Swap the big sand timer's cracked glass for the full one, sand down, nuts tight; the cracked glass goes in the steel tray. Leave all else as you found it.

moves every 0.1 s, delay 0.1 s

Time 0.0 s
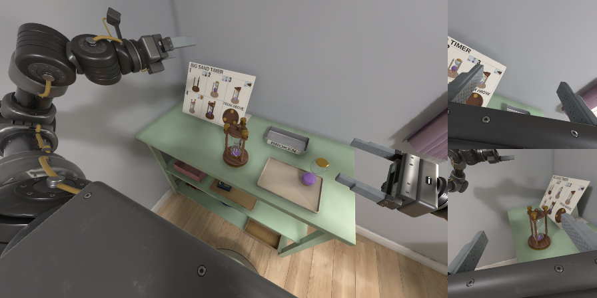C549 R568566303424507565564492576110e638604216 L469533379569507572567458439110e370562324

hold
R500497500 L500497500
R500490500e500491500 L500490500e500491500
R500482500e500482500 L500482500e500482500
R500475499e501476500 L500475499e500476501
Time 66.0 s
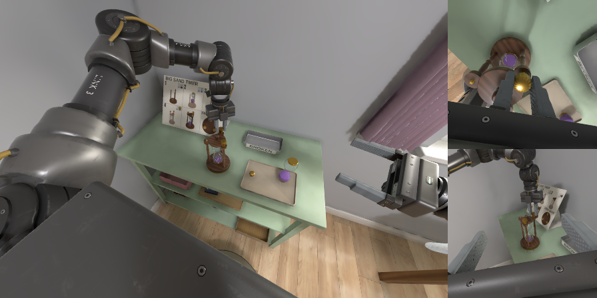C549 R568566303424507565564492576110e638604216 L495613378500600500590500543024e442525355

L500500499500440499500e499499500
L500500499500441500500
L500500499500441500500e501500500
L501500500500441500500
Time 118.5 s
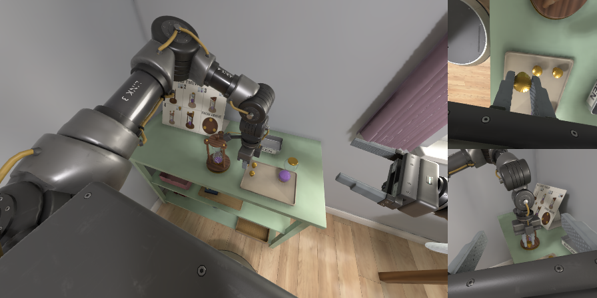C549 R568566303424507565564492576110e638604216 L523630340499600500552500585024e470527351

L512535491500546499500e523518495
L509537493500547499500e523518494
L507536495501546500500e520522495
L504535497501542500500e510530500
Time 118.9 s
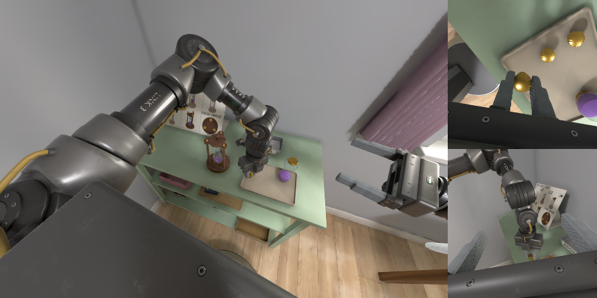C549 R568566303424507565564492576110e638604217 L528644337500600500594500535024e480535349

L501531498500535500500
L499525500500522499500
L500518500500509499500e500517501
L500509500e497512502
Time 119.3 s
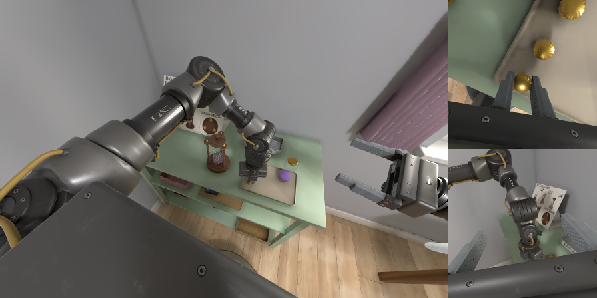C549 R568566303424507565564492576110e638604216 L528657336500600500600500494024e484546349

L500503500500500500500
hold
hold
L500500500500500500518
hold
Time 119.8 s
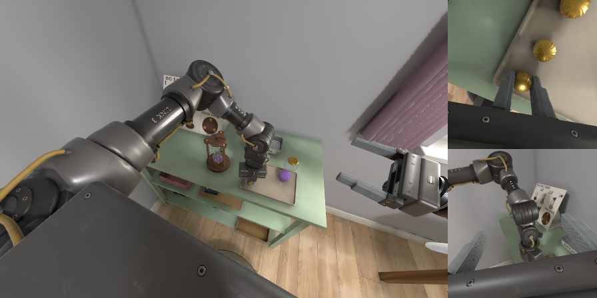C549 R568566303424507565564492576110e638603217 L528657336500600500600500494024e483548350

hold
hold
L500497499500501500500
L500481500500505498500
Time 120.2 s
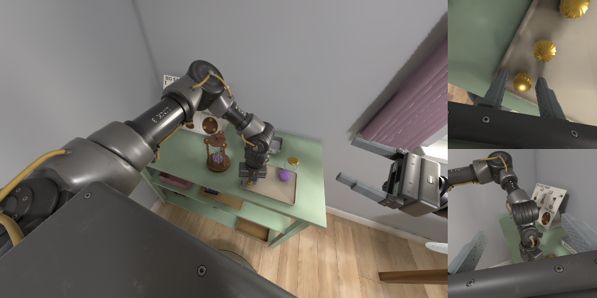C549 R568566303424507565564492576110e638603217 L528658336500600500600500493042e483548349

L500463501500510494500
L498451503501518490500
L495448504502524487500
L491448508503527485500e448461509
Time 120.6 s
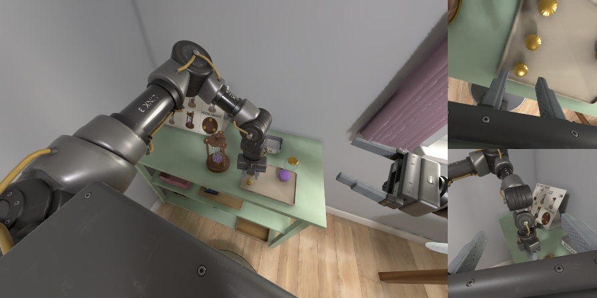C549 R568566303424507565564492576110e638603217 L528642337510600500596490475042e476538352

L487449512504528484500e439464507
L482453515505528484500
L477456517507528484500
L473459521509527484500
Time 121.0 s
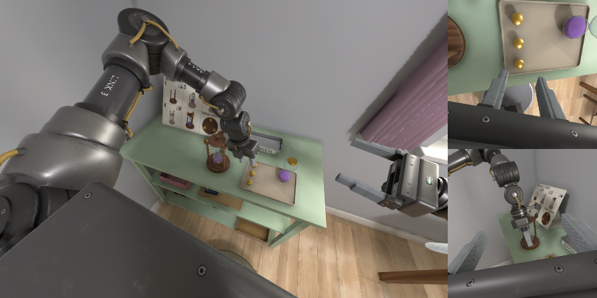C549 R568566303424507565564492576110e638604216 L522623342532595499575474439042e452525354

L469464524510526484500
L466469526511525484500
L464473527513525484500e421518484
L462478528515524484500
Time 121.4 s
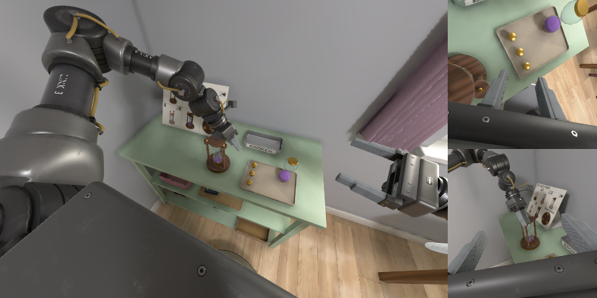C549 R568566303424507565564492576110e638604216 L509608352552586497541472413042e420523352

L461484529516523484500
L463491527516520485500
L466497525515518486500
L474505519513514489500
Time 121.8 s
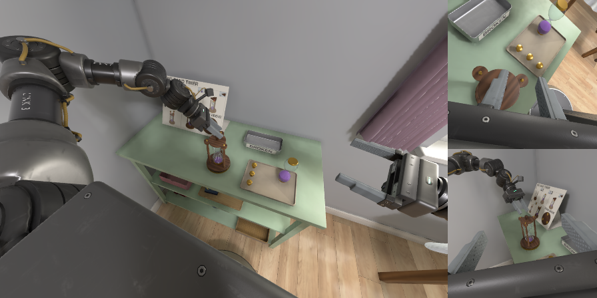C549 R568566303424507565564492576110e638604216 L494602363568573496508488401042e393533342

L483510514511511491500e482521490
L492509507e490515495
L497504502502502498500
L500500500
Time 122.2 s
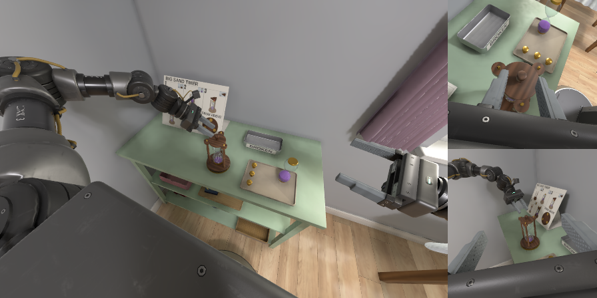C549 R568566303424507565564492576110e638604216 L487605368575566496494500400042e384541337

hold
hold
hold
L505507499
L510514499
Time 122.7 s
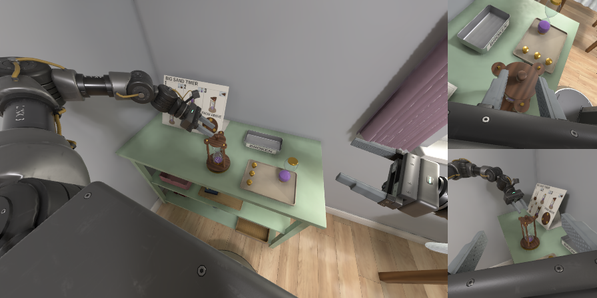C549 R568566303424507565564492576110e638604217 L487605368575566496494500400042e383541337

L511517499
L510516499500499500500
L508513499
L506509498
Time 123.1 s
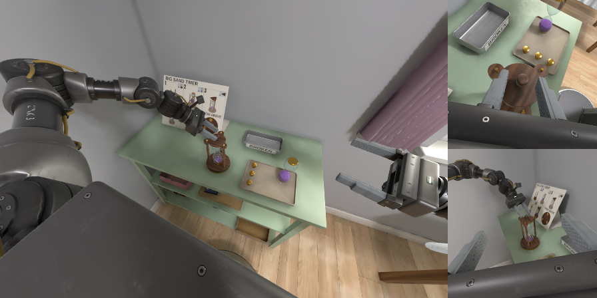C549 R568566303424507565564492576110e638604216 L491611368575566496495500400042e387543340

L503505499
hold
hold
L500500500500500500460
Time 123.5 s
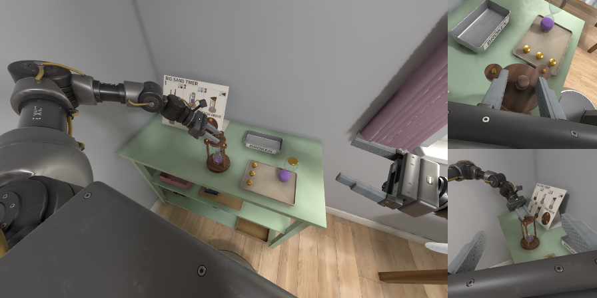C549 R568566303424507565564492576110e638604217 L493614367575566496495500400042e389544341

L500500500500500500460
L500500500500500500461
hold
hold
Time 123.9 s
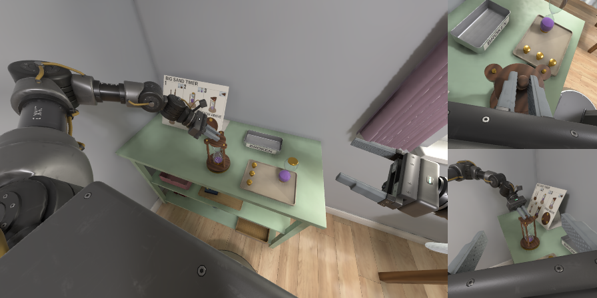C549 R568566303424507565564492576110e638604217 L493614367575566496495500400017e389544342

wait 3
L500487499
L501475499
L505469497500498500500
L512472494500496500500
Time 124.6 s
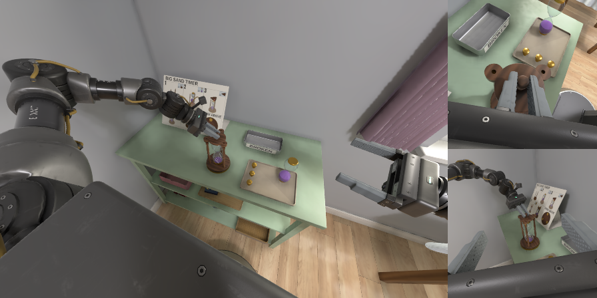C549 R568566303424507565564492576110e638604216 L493609367575566496495500400016e388542340

L526481488500495500500e512486507
L538491483500494500500
L546503479500493500500
L549511477500492500500
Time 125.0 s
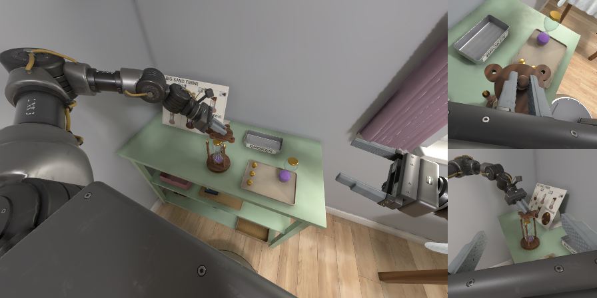C549 R568566303424507565564492576110e638604217 L503601363575566501502500400016e393538343

L547519477500492500500
L546524477500492500500e554510523
L544528478500492499500e556515520
L543532479500492499500e558520517
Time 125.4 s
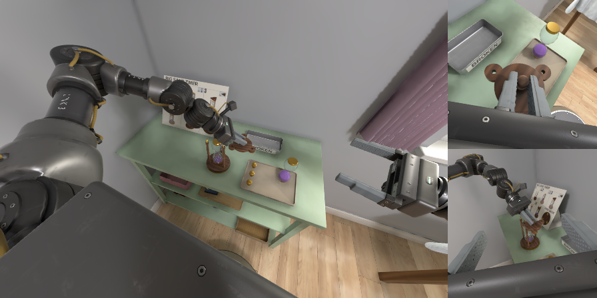C549 R568566303424507565564492576110e638604216 L522608354574566510513500401016e411540353

L540537480500492500500e557526513
L538539482500492500500e555531508
L533543484500492500500e549538504
L529547486501492500500e545542500
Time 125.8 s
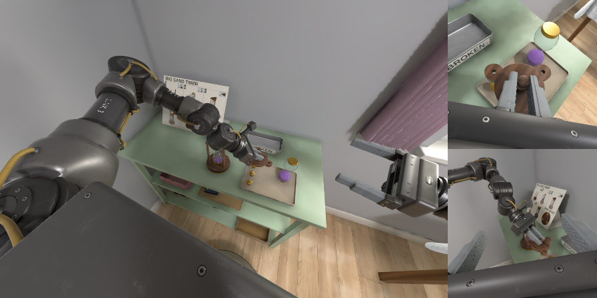C549 R568566303424507565564492576110e638604216 L538622346573566518524500403016e434549358

L521549490501493500500e534544496
L514548493500493500500e523543494
L507542497500494500500e513538493
L502537499500496500500e506532493
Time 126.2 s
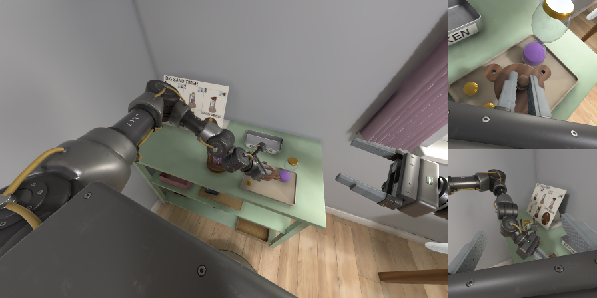C549 R568566303424507565564492576110e638604216 L548641341571566525534500406016e449566357

L499529501e502524494
L498521500
L499511500
hold
